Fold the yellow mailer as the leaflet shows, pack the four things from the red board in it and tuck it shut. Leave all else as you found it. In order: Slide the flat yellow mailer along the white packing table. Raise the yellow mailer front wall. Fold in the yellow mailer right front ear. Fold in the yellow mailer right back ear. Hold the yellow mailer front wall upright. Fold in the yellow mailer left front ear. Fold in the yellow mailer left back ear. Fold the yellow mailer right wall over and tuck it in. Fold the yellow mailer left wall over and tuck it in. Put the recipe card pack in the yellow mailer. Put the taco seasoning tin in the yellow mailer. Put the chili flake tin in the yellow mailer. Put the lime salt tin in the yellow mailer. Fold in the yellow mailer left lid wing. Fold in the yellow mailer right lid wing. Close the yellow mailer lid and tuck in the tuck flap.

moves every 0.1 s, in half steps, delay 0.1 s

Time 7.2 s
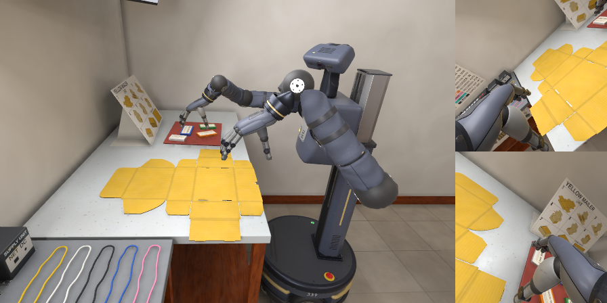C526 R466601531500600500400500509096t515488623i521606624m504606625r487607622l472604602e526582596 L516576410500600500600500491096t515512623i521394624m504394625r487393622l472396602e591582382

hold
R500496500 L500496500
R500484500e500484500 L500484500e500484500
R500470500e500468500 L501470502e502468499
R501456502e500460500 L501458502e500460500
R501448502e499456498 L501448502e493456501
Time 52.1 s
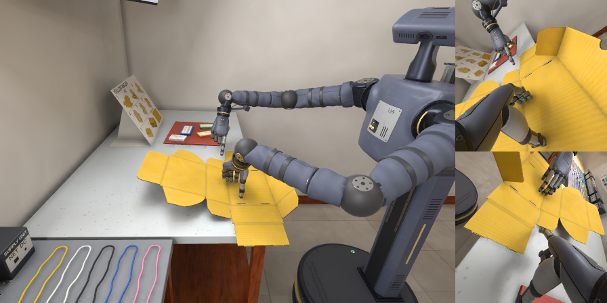C526 R496625531492597523485521403096t517469614i527643596m505541564r490538559l479538555e577573560 L514626448499600501522501402081t514502625i521407626m503404625r487404621l473405607e576580372

R465516459501506507500
R492498451502502496500e486490478
R509480452504502489500
R519466457507504483500i501502498
R523460453504502483500i505505495
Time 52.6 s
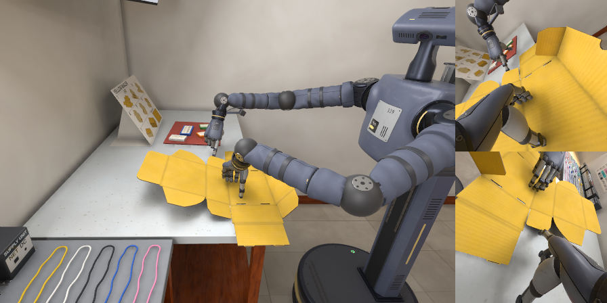C526 R492624522494597525480523405096t517469614i523637603m505541564r490538559l479538555e572572552 L514626448499600501521501402080t515502625i521408626m503405625r487404621l473405607e576580372

R526460451501500483500i509508492 L500526494497500497500t500493501i500499500m501500500
R529470448500500487500i513509489 Lt500495500
R529478454i509508489 Lt500497500i500498500m501500500
R529492454500500497500i504505492 Lt500498500
R526502448i496504494 Lt500499500
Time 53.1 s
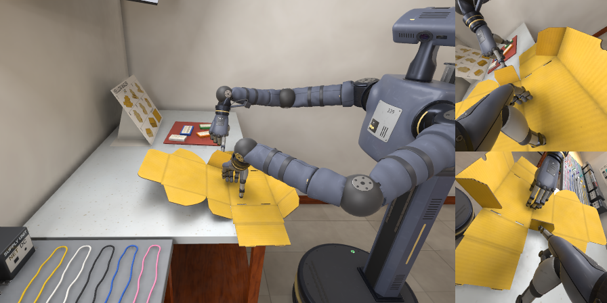C526 R500615510504597525481526405096t517469614i534647591m505541564r490538559l479538555e571569551 L514626448499600501522501402079t515500625i521408626m504405625r487404621l473405607e576580372

R518516447i489504494 L502526499
R509528450i487504494 Lt501500500i500498499
R499540456i487503493
R493544464i492501496 Lm500500501
R492530478i501499501 Li500497500m500499501
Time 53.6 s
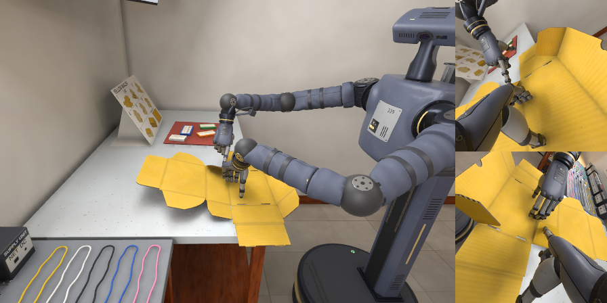C526 R504621497505597525481526405096t517469614i518651586m505541564r490538559l479538555e570574548 L514626448499600501522501402080t514501624i521408625m504405625r487404621l473405607e576580372

R497506497i512499503
R514468519i514499502e509482532 L502524496
R531436536i514500500 Lt500499500
R542424548i513499498
R542432548i500498502
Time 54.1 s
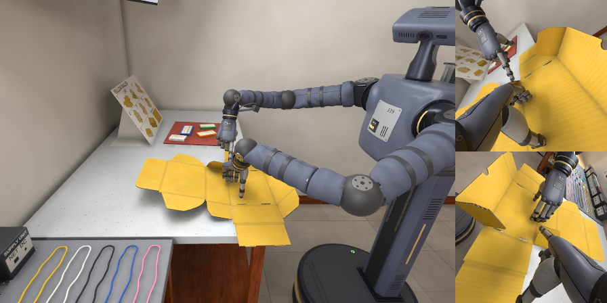C526 R509614500504597525481526405096t517469614i533648591m505541564r490538559l479538555e572572552 L514626448499600501522501402081t515502624i521405625m504406625r487404621l473405607e576580372

R525460529i493496506 L500524494
Ri490497506
hold
hold
hold
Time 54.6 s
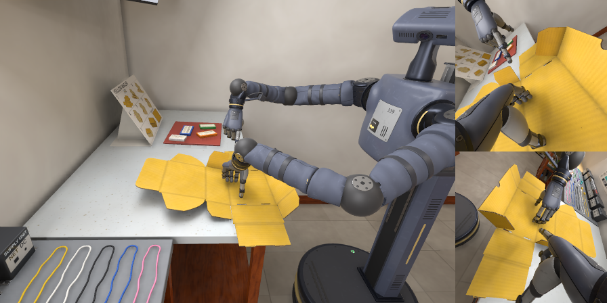C526 R514606505505597525481526405096t517469614i527644597m505541564r490538559l479538555e576569560 L514626448499600501522501402081t515501624i521405625m504405625r487404621l473405607e576580372

hold
R503466492498508501500t498521510i497482516m500500522r499497520l502496513
R513434484497516503500t498524511i494459528m499533557r498522555l500506541 L500524497
R520446475495526504500m499556556r494563559l495539553 L502524496
R528478465495534504500r498564538l490562536
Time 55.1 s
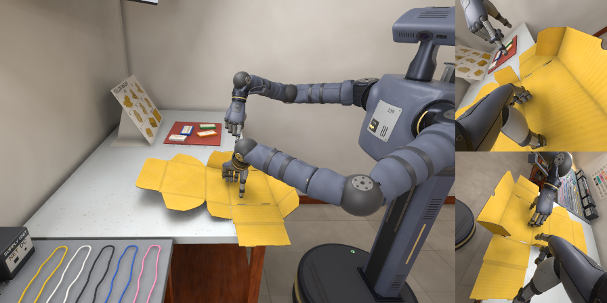C526 R516597503505597523473524407081t515488623i523617619m505551608r489543600l480535584e576566561 L514626448499600501522501402081t515502624i521405625m504406625r487404621l473405607e576580372

R530494461495536504500i499491503m500531506
R530496461494536505500m500514500r501514499l499525496e510498515
R530498461494536505500l501512495
R530498461494536505500
R531498460494536505500
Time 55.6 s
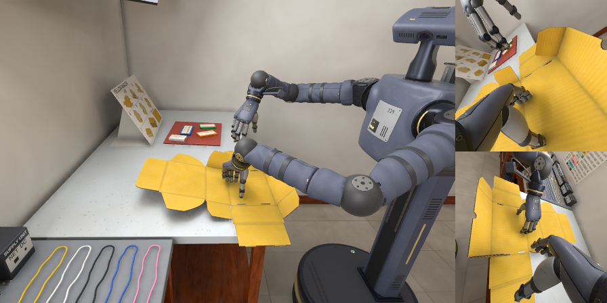C526 R525595492507598517442517421093t515493625i521601625m504601625r487601622l472599605e579566565 L514626448499600501522501402081t514502624i521405625m504405624r487404621l473405607e576580372

R531498460494538505500
R531500460495538504500
R531500460495536504500
R531498460494536505500
R531496463494536505500
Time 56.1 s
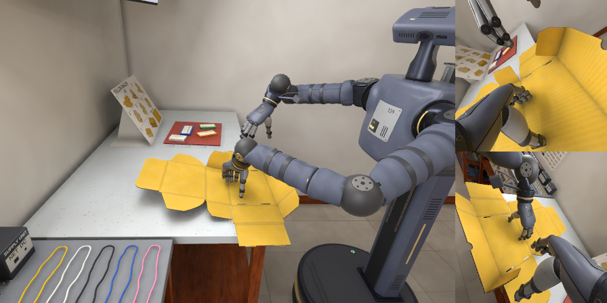C526 R535594481505599509417510446093t515493625i521601625m504601625r487601622l472601604e577567563 L514626448499600501522501402081t514502624i521405625m504405625r487404621l473405607e576580372

R533498461495536504500
R531498460495536504500
R531502460494536505500
R530508461495536507500
R527532464495532504500
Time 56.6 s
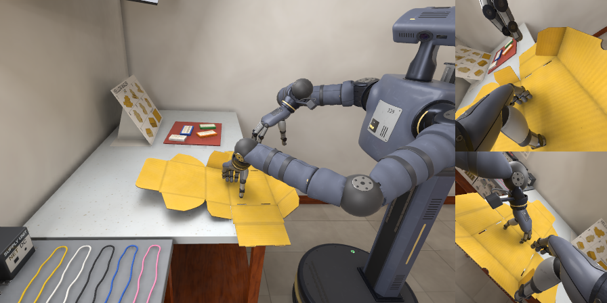C526 R544593470501600502403502477093t515493625i521601625m504601625r487601622l472601604e572569553 L514626448499600501522501402081t514502624i521405625m504406625r487404621l473405607e576580372

R520556472497526503500e488512465
R511576485498514501500e498506491
R499582496e509522508
R487582500e515534508
R477572498e512530505
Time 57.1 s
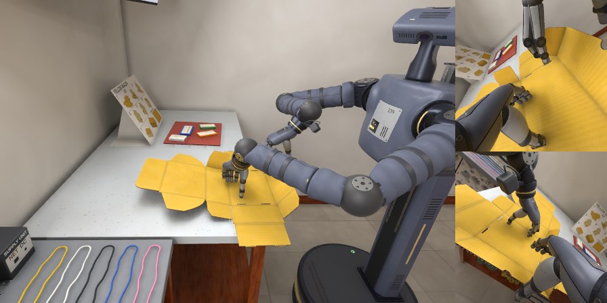C526 R548613465499600500400499493093t515493625i521601625m504601625r487601622l472601604e571576547 L514626448499600501522501402081t514502624i521405625m504406624r487404621l473405607e576580372

R463552497
R452536497
R458536497e507522496
R472540498
R486538499
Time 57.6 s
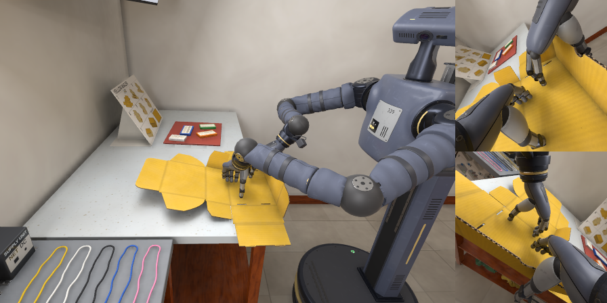C526 R539623464500600500400500493094t515492624i521601625m504601625r487601622l472601604e572580547 L514626448499600501522501402081t514502624i521405625m504405625r487404621l473405607e576580372

R496534501 L502516496
R498522501m500500501 L502480490497498497500e500482487
L506440479497494497500t501500500e499462472
R500518500m500502502 L511428448499492498500t501501500i500499500
L520448419496494498500
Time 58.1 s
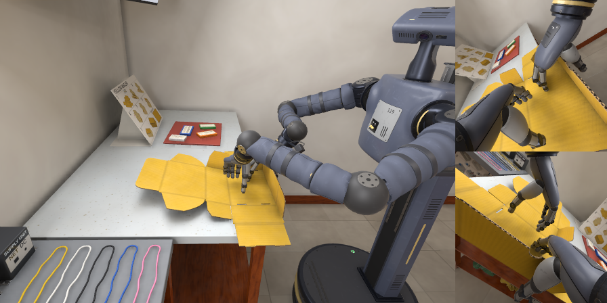C526 R538627464496600500400496492093t515493624i521601625m504599624r487601622l472601604e573583547 L515617444500600499525499403081t515501624i521405625m504404626r487404621l473405607e576576369

Rm500503502 L518468423496496498500
L506488461t500501500
Rm501504502
Rm501504502
Rt500500499
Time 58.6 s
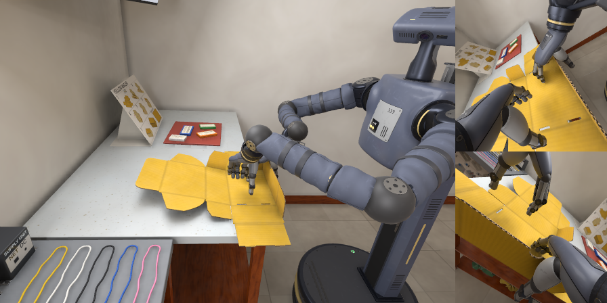C526 R538627464496600500400496493093t515493624i521601625m504599624r487601622l472601604e573583547 L519612432500600497527497404083t515502624i521404625m504404626r487404621l473405607e581573358

Rm501505502 L497502500
R497502500500500500500m501505502
hold
L497502500
Rm500499499
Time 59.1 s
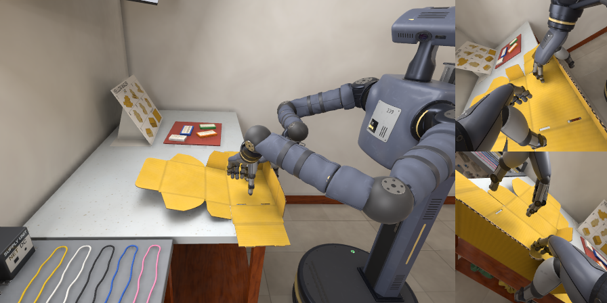C526 R537626464494600500400494493095t515493623i521601625m504604627r487601622l472601604e573583547 L518612432501600497527497404083t515503624i521404625m504404626r487404621l473405607e581573358

Rt500500501m500498499
Rm500497499
R501508502500500494500m500496500
R505514503500500487500
R507518502500500487500m499495500 L504494480500498500500
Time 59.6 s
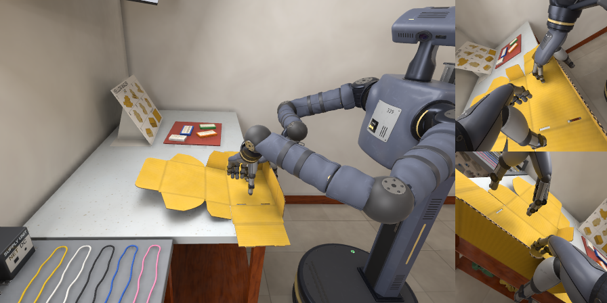C526 R538627464496600500400496493096t515492624i521601625m505605624r487601622l472601604e573583547 L518612432501600497527497404083t515503624i521404625m504404626r487404621l473405607e581573358

Rt500501500m499493501 L511486451499496498500
R504518502m499491502 L518478426496496498500
Rm499490503 L526472411496494498500
Rm499489503 L541476409496492498500
Ri501499501m499488503 L557484416495490497500
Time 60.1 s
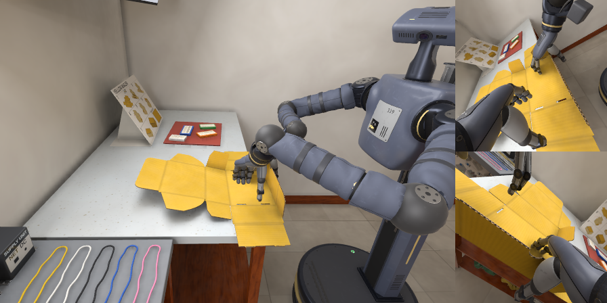C526 R538627464498600499400497492096t515493624i521602625m504606623r487601622l472601604e574583547 L524606414501600495532495405083t515502624i521404625m504404626r487404621l473405607e589570348

R505518503502500490500m499487503 L572496430493488495500e574480436
Rm500486503 L583506444493488495500e580476439
Rt500499500m500485503 L591514453493486495500e589484444
Rm500484503 L595516457493486495500e592480450
Rt500502501i500502500m499491503r500497500l500498501 L595514457495486497500
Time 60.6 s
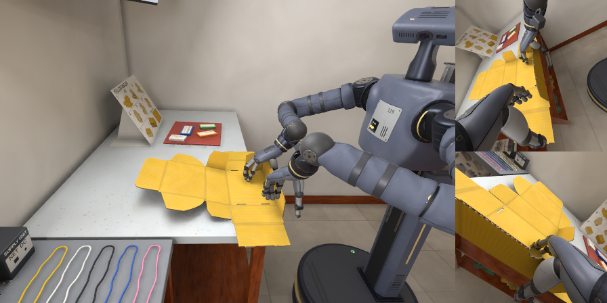C526 R538626464497600500400497492096t515492624i521601626m504606624r487601622l472601604e573583547 L547607397505599489543488410083t515502624i521404625m504404626r487404621l473405607e610565331

Rt500509502i500499500m500494502 L594514459493486495500
Rt500515502i500496501m500493501l500498501 L578530477492486494500
Rt501522502i500492502m500490501 L555552505492484494500
Rt501522501i499491502m500488502 L527546516493488495500
L508520509
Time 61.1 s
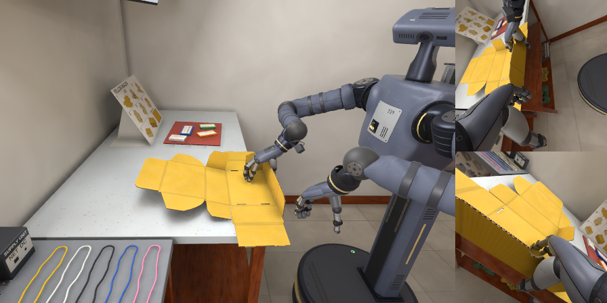C526 R538627464497600499400497492076t515511627i521598627m504606624r487599622l472599605e573583547 L568615391510598484554481418083t515503624i521404625m504404626r487404621l473405607e631560323

Rt500502500i500495501m500491502r500499500l500499500 L500504503
Rt500493499i500498500m500492501
Rt500489499i500499500m500493501
Rt500489499i500501500r500499500
Rt499491499l500499501
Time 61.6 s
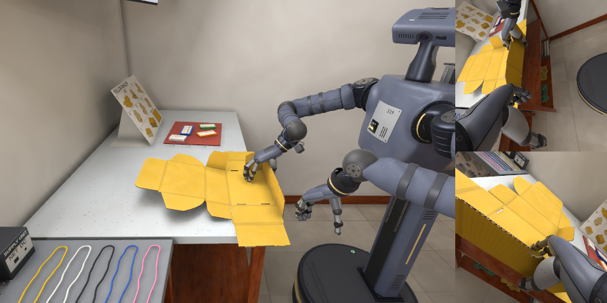C526 R538627464497600499400497492076t516511626i521597627m504606624r487598622l472598605e573583547 L569616392511598483555480419083t515503624i521404625m504404626r487404621l473405607e630560323

Rt499492499i500503499m500494501r500499500 L496502501
Rt500493499
Rt500494499i500502499 L496502501
Rm500494502
Rt500497500
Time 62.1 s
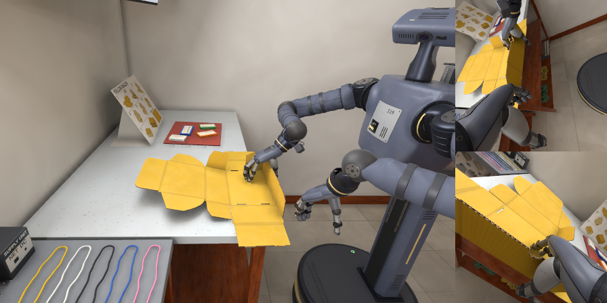C526 R538627464498600499400498492088t515499625i521598626m504607624r488597622l472597606e573583547 L568617392511598483555480419083t515503624i521404625m504404626r487404621l473405607e630561323

Rt500498500i500503499 Lt500509499i499500501m500508500r500508500l500506502
Lt501519495i501482494m500516500r500518500l496506502
Rt500501500 Lt502523492i502482495m499511503r497514502l497517505
Rt500502500i500502500m500493502 Lt502520491i503484494m500518497r498518498l498517503
Li503487493m500518496r499518497l499517502
Li502493496m501518495r501517496l502517500
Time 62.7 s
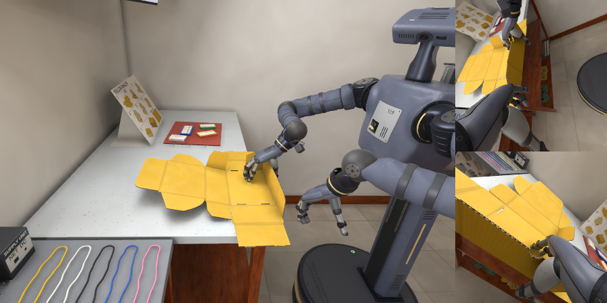C526 R538627464498600499400498492091t515498625i521599626m504607624r488597622l472597606e573583547 L568617392511598483555480419096t517526617i523385620m504420627r485422622l470423612e630561323

Lm501516493r502516494l504516499
Rt500499500 Li501493495m501516492r502515493l506515497
Ri500501500 Li500493495m500515491r502515492l506515496
Rt500498500 Li500493495m500514490r502514491l506514495
Rm500493502 Li500493495m500513489r502513490l505514494
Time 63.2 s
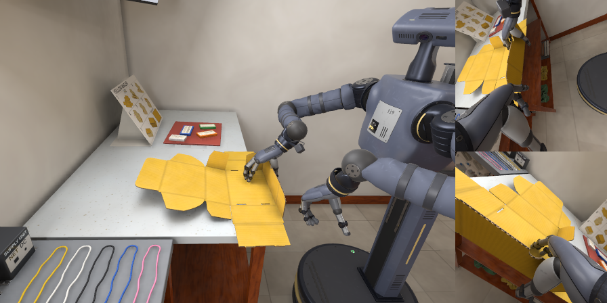C526 R538627464498600499400498492091t515498625i521600626m504607624r488597622l472597606e573583547 L569617392511598483555480419096t517528616i525378616m505451614r488451611l476450609e630561323

Li501493495m500512488r502512489l504510494
Rt500501500 Li501493495m500510488r502511489l504506496
Rt500504500i500499500m500492502 Li501493495m501509487r501510488l503503496
Li501494495m501508487r501508487l504503496
Rt500502500 Li501494494m500506488r501507487
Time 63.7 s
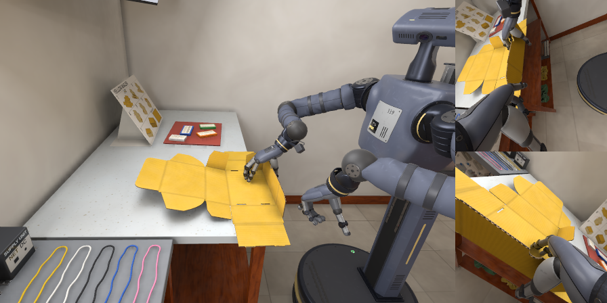C526 R538627464498600499400498492091t515498625i521600626m504608624r488597622l472597606e573583547 L569617392511598483555480419094t517528616i525370611m505467596r491468595l480463603e630561323

Rr500499500 Li500494494m500502491r501505488l502503496
Rt500499500 Li500494494m500500493r501503490l502502496
Rt500498500i500501500 L493502501i500494494m500499494r500500492l502502496
L468514506497502497500i501494494m500498495r500499494l502502496
L440524510497504497500i501494494m500498495r500498495l502502495
